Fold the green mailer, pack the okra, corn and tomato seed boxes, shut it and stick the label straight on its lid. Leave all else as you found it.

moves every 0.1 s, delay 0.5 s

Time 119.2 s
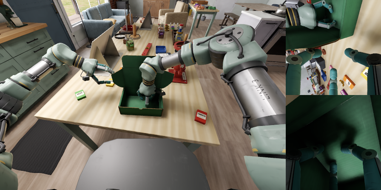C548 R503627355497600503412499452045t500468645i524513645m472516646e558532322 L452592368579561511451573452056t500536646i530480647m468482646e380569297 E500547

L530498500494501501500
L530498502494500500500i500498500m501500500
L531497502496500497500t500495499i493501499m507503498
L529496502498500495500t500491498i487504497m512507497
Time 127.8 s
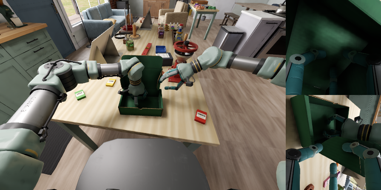C548 R523592358420559505451430552044t500469645i525512645m472514645e613546300 L489626355504600503417502555044t500532645i524487644m472484646e424557323 E500547

R493500504t500501500i497501500m509497497
R494500503t500504499i494499498m512496495 Li504497502
R496500503t500501500i497501500m507498498 Lm501500500
R497499503t500503499i495500498m509497497
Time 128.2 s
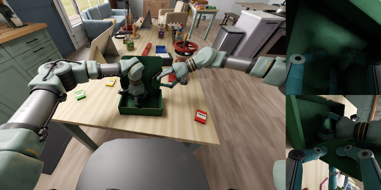C548 R519591360418557505453429552024t500479643i515506641m479510644e611547303 L489626354504600503417501555045t500532645i524487644m472484646e424557323 E500547

R498499504t500499501i499502500m505500499
R498499504t500501499i496500498m508498497
R499499504t500498500i499502500m504500499
R499499504t500501499i496500498m506499497 Li505496502m499500500
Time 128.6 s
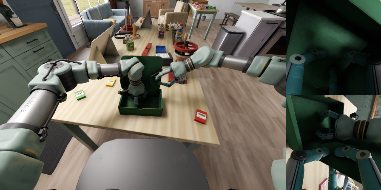C548 R517592362418557505453429552016t500483642i512504641m483507642e609547304 L489626354504600503417501555045t500532645i524487644m472484646e424557323 E500547

R499499504t500502499i495500498m506498497
Rt500507499i491497497m510496496
hold
Rt500505499i491498497m509497497 Li504497502
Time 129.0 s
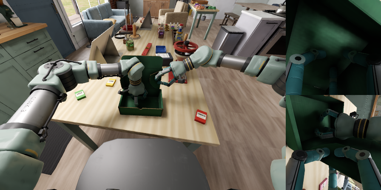C548 R517592363418557505453429552014t500483642i512504641m486506642e608547305 L489626354504600503417502556044t500532645i524487644m472484646e424557323 E500547

Rt500505499i491498497m510496497 Lt500501502m501500500
Ri490498497m511496496
Rt500505499i490498496
R500500499t500506498i489498495m512495494
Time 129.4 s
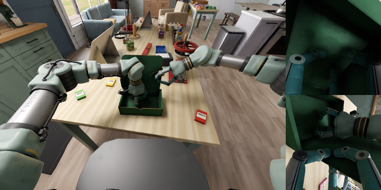C548 R517592364418557505453429552007t500487641i509502640m489504641e608547305 L489626354504600503417502556045t500532645i524487644m472484646e424557323 E500547

R500500497t500504499i493499497m508496496
R502500496t500500499i499500499m502499499 Lm499500500
R504499496t500499500i501500500m500499500
R507499496t500498500i502501500m499500500 Li505497502
R510499496t500499500i500501500m501499499 L500508497
R514500496t500498500i500502500m500499499 L500501497
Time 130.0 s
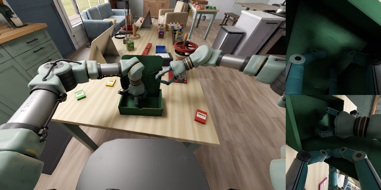C548 R517591364418557505453429552004t500490642i508501641m489505643e608547305 L489626354504600503417501555044t500532645i524487645m473484646e424557323 E500547

R517499497t500495500i503504500m498500499 L500491497
R522499496t500489502i511511502m492504500 L500477495
R527498495t500488503i514513503m489506501 L500462492499498499500
R534498494t500491503i513513504m490506502 L499446487500493500500t500501500i502499500m499499500
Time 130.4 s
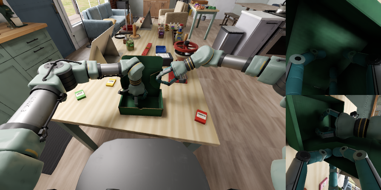C548 R519592363418557505453429552010t500488643i511501642m486507644e610547304 L489626354504600503417502556045t500531645i524487645m472484646e424557323 E500547

R536497490501500499500t500491502i509507503m493505502 L497440481499487501500t500506500i505496500m495497500
R533495479502499494500t500485501i511507501m489507501 L492439475499483501500t500514500i512492500m488493500
R527493466502497488500t500479501i515509501m484510501 L486444470498481501500t500517500i515491500m485491500
R522491455503496484500t500480500i516509500m483510500 L474454464499480501500
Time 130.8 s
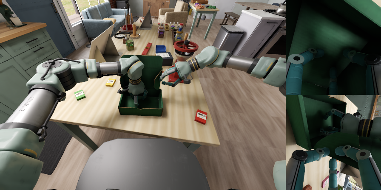C548 R526592361418557505453429552029t500478644i520509644m480510644e613547300 L489622353505600501417503556049t500533647i528484646m472484646e423554322 E500547

R519490450503495482500m488507500e518469471 L464465460499480502500
R519490449503495482500m494504500e517473471 L456475456499480502500
R517491454503496483500e513475474 L453480455498481502500
R512494468 L451483455498480502500
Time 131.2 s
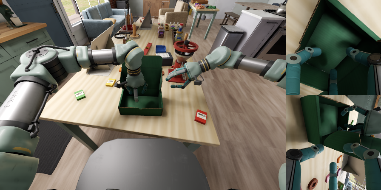C548 R536591356421561505450430551061t500461647i534520647m467518646e619546293 L488604347503600501409503542073t500545647i538478647m462478647e419543321 E500547

L455486460499482502500
R502498493500499497500 L468490472
L482495484
hold
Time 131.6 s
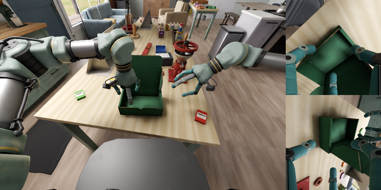C548 R543589341433574504435439545087t500449646i544526647m456525646e626537283 L476594334501600501402501522086t500551647i544474646m456474646e407538316 E500547

R499499499 L498499497499499500500
hold
hold
L499499499
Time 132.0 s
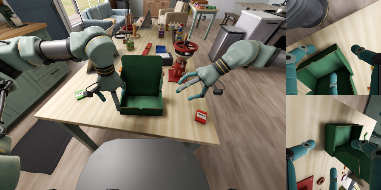C548 R545588337438578504431443544087t500448646i545526646m455526646e627535281 L465591324500600501400500506087t500551647i544474646m456474646e396537310 E500547

hold
hold
R498499498 L499499499
hold
hold
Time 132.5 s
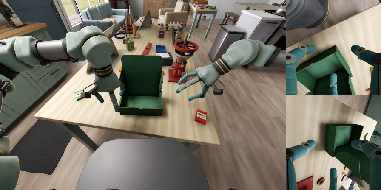C548 R545588337438578504431443544087t500448646i545526646m455526646e627535281 L464591324500600500400500505087t500551647i544474646m456474646e396537310 E500547

hold
R503502500507490495500 L476502501500505500500
R506505500515479490500 L452505502500510500500
R509508501520470486500 L432508503500515500500
R509509501522465483500 L424509503500517500500
R510509501521463483500 L422510503500517500500
R511510501519463483500 L423510503500517500500
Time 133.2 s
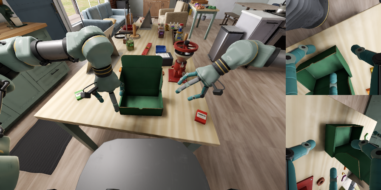C548 R545588337438578504431443544087t500448646i545526646m455526646e627535281 L464591324500600500400500505087t500551647i544474646m456474646e395537309 E500547

R512510501518462483500 L423510503500517500500
R511510501516461483500 L423510503501517500500
R511510501514460483500e485487514 L423510503501517501500
R511510501513459483500e484486514 L423510503501517501500
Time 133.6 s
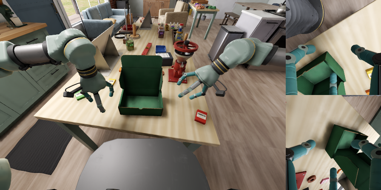C548 R548591338449586503415449508087t500448646i545526646m455526646e625532284 L445593325500600500402500520087t500551647i544474646m456474646e378539296 E500547

R511510502511459484500e483485514 L423509503500518501500
R512511501509458484500 L424510503500518501500
R511511501507458484500 L424509503500518501500
R512511501506458484500 L424510503500517501500
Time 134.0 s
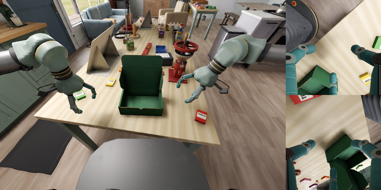C548 R552595338464593502413467464087t500448646i545526646m455526646e621529287 L421597326501600500407501538087t500551647i544474646m456474646e365541279 E500547

R514513502504460485500 L424510503500513501500
R516514502502464487500 L428509502500509500500
R514512501501475490500 L447506502
L470502500
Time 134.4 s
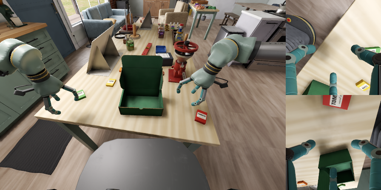C548 R556599339481598501434488426087t500448646i545526646m455526646e617525291 L397600328500600500416500554087t500551647i544474646m456474646e359544267 E500547

L489500499
R502500499500498500500
hold
hold
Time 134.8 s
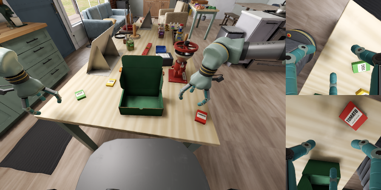C548 R561603340497600500470499405087t500448646i545526646m455526646e613523294 L374604329501600500424501565087t500551647i544474646m456474646e356547260 E500547

hold
hold
hold
R502499499 L502498499
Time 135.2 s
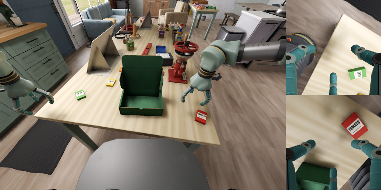C548 R562605340500600500478500403087t500448646i545526646m455526646e612523295 L368604329500600500425500566087t500551647i544474646m456474646e356547260 E500547

R503499499 L503497500
hold
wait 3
B501501497
B504505486
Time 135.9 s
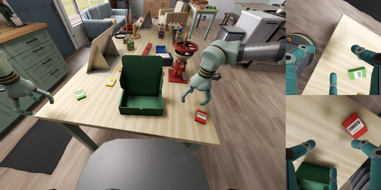C548 R563605340500600500478500403087t500448646i545526646m455526646e613523294 L369604330500600500425500566087t500551647i544474646m456474646e356547260 E500547

L501499499 B508512468
B513518450
B516522439
B517523435
B516522438
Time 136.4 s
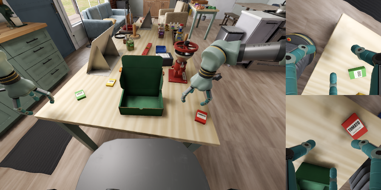C548 R563604340500600500478500403087t500448646i545526646m455526646e613523294 L369604330500600500425500566087t500551647i544474646m456474646e356547262 E500547

B514518447
B510513463
B504506482
R502499498
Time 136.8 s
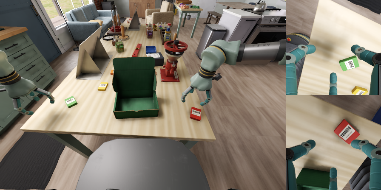C548 R563605340500600500478500403087t500448646i545526646m455526646e613523293 L369604330500600500425500566087t500551647i544474646m456474646e356547265 E500547

hold
hold
hold
hold
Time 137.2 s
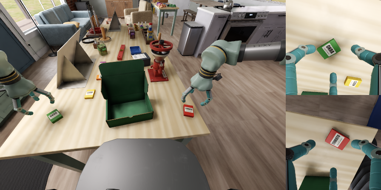C548 R563605340500600500478500403087t500448646i545526646m455526646e614523293 L369605329500600500425500566087t500551647i544474646m456474646e357547260 E500547

hold
hold
hold
hold
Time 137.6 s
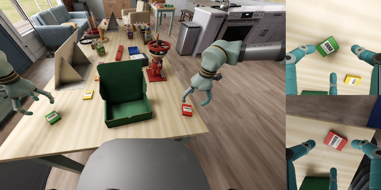C548 R563604340499600500478500403087t500448646i545526646m455526646e612523295 L369604330500600500425500566087t500551647i544474646m456474646e356547260 E500547

hold
hold
R501518500e502519507 L505518493500497500500
R501536500e502530511 L509537488500494500500
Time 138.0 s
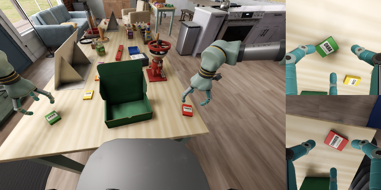C548 R563605340500600500478500403087t500448646i545526646m455526646e613523294 L369604330500600500425500566087t500551647i544474646m456474646e356547260 E500547

R501548500 L509548488500494500500
R501546500t500505500i496498500m504498500 L507546492t500496500i496502500m504502500
R500537499 L504537496t500495500i496503500m504503500
R500529499t500505500i496497500m504498500 L502529497t500495500i496503500m504503500
R501521498t500505500i496497500m504497500 L501520499t500495500i496503500m504503500
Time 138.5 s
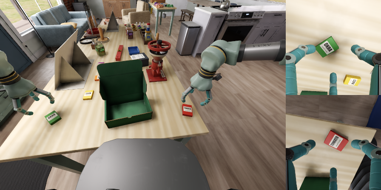C548 R563607340500600500478500403087t500448646i545526646m455526646e613527296 L369607329500600500424500565087t500551647i544474646m456474646e356548259 E500547

R501514499t500505500i496497500m504497500 L500512499t500495500i496502500m504503500
R501507499t500505500i496498500m504498500 L501506499t500495500i495502500m504502500
Rt500505500i496498500m504498500 L501502499t500495500i496502500m504502500
Rt500505500i496498500m504498500 Lt500495500i496502500m504502500
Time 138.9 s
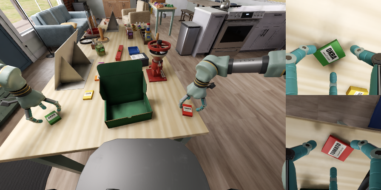C548 R563621340500600499478499403080t500453646i542524646m458524646e613535298 L371621327500600500421500562079t500548647i542476646m459476646e355552258 E500547

Rt500504500i496498500m504498500 Lt500495500i496502500m504502500
Rt500504500i496498500m504498500 Lt500495500i496502500m504502500
Rt500504500i496498500m504498500 Lt500495500i496502500m504502500
Rt500504500i496498500m504497500 Lt500495500i496503500m504502500
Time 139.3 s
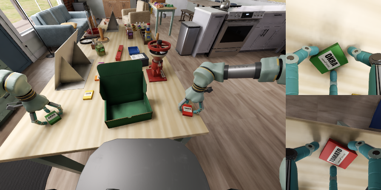C548 R563626340500600500478500403069t500458646i537521647m463521647e613537299 L371626326500600500421500562069t500542647i537479646m463479647e355553259 E500547

Rt500504500i500501500m500501500 Lt500495500i501500500m499500500
Rt500504500i500501500m500501500 Lt500497499i496502499m504502499
Rt500504500 Lt500495498i491505498m509505498
Rt500504500 Lt500493497i486507496m514507496
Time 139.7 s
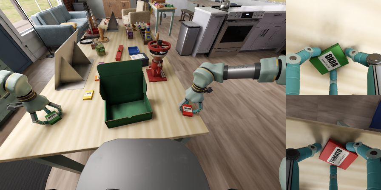C548 R563626340500600500478500403060t500464646i533519647m467519647e613537299 L371626326500600500421500562059t500535647i533481647m467481647e355553259 E500547

Rt500502500i495497499m505497499
Rt500504498i490494497m510494497 Li488505496
Rt500506497i487492496m513492496
Ri488494497m512494497 Li488504497m512505497
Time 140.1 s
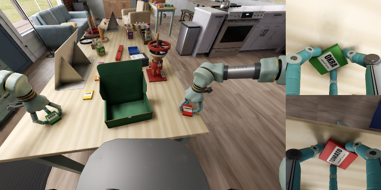C548 R563626340500600500478500403057t500468646i533519647m467519647e613537299 L371626327500600500421500562055t500532647i533482647m467481647e355553259 E500547

Rt500507498
hold
hold
R501493499t500506498 L500492499
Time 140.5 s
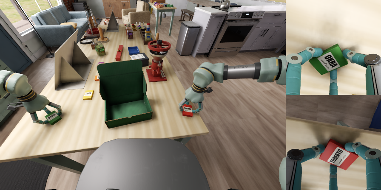C548 R563626340500600500478500403052t500470646i532517646m468517646e613537299 L371626326500600500421500562052t500531646i531483646m469483646e355553259 E500547

R501486499 L501485499
R501473499 L501472499
R500462499500501500500 L502461500
R500450499500507500500 L505447505500503501500
R499442497500516500500 L512439513500507500500
R496442491500527500500 L526449530500517500500i488504497m513504497
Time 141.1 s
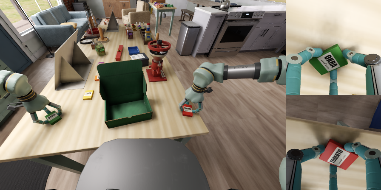C548 R563625340500600500478500403051t500471646i531517646m469517646e613537299 L371625326500600500421500562052t500531646i531482646m469482646e355553258 E500547

R490447483500536500500 L539465545500526500500
R483457474499541500500e497476491 L549484557500534500500e531480568
R477467466499543500500 L554494563500538501500
R473475460499544500500i488496497m512496497 L555500565500539500500
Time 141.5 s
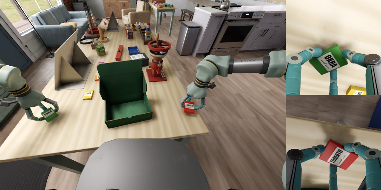C548 R563614340500600500474500403051t500471646i531517646m469517646e614530296 L372614327500600500422500563052t500531646i531482646m469482646e356549259 E500547

R471481456499545499500 L555501564500538500500
R469484455500545500500 L555502564501533500500
R469486454500545500500 L553502561501526500500t500495499i487504496m513504496
R469486454500545500500 L539501544501517500500
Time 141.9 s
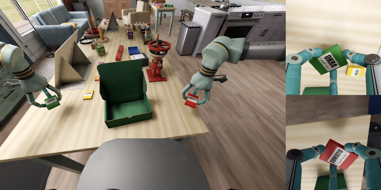C548 R559598336499600500441500419051t500471646i531517646m469517646e614522292 L383603341500600500442500581052t500530646i531482646m469482646e363543277 E500547

R471487456499543500500 L523500525
R478490467499532500500
hold
hold
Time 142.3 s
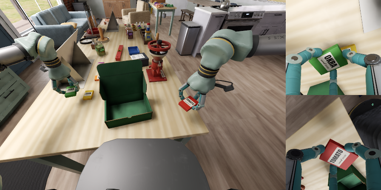C548 R550592322500600501410500455051t500471646i531518646m469518646e612518292 L400604362500600499478501598052t500530646i531482646m469482646e379541297 E500547

hold
hold
hold
Lt500496499i487503497
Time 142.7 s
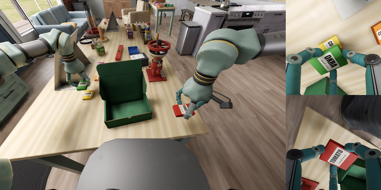C548 R541588310501600500400501496051t500471646i531518646m469518646e608516294 L407604370500600499489501599052t500531646i531482646m469482646e386541303 E500547

hold
L500498498
L499498498
hold
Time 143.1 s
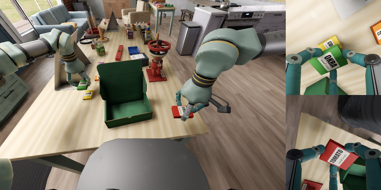C548 R541588309500600500400500500051t500471646i531518646m469518646e608516294 L407604371500600500489500599052t500531646i531482646m469482646e386541303 E500547

hold
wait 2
L500518498
L499537498
L499546497m513503497
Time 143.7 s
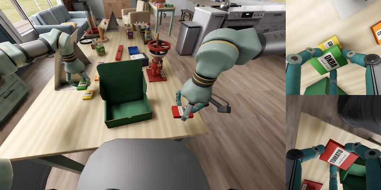C548 R541588309500600500400500500051t500471646i531518646m469518646e608516294 L407604370500600500489500599052t500531646i531482646m469482646e386541303 E500547

L499540498i486503496
L500529498
L501519499t500497499
L501511499i487503497
L501505499i490502498m510502498
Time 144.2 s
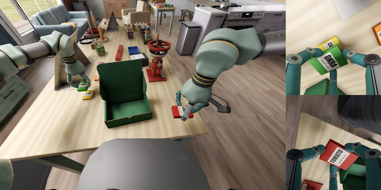C548 R541588309500600500400500500051t500471646i531518646m469518646e608516295 L407611370500600500489500599052t500531646i531482646m469482646e385546303 E500547

Lt500499500i497501500m503501500
Lt500501500i501500500m499500500
Lt500502500i502499500m498499500
L500499499t500504500i502498500m498498500
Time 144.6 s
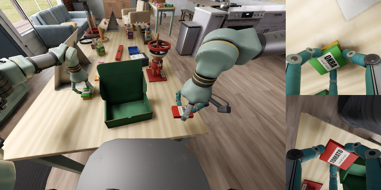C548 R541588309500600500400500500051t500471646i531518646m469518646e608516294 L407621370500600500489500599052t500530646i531481646m469482646e385551304 E500547

Lt500505500i503498500m497498500
Lt500514501i510494500m491494500
Li508496500m492495500
Rt500505499i487496497m513496497 Lt500510500m495497500
